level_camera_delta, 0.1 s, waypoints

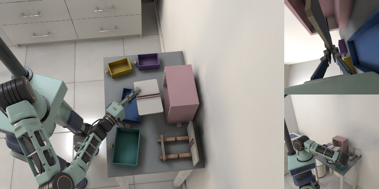R -41 1183 601, 62 5 78, 2 100 -8, 5. Base. Camera 2073, -1 90 44, 100 1 0

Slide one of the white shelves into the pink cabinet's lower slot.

R512501503509508502495 B500500500
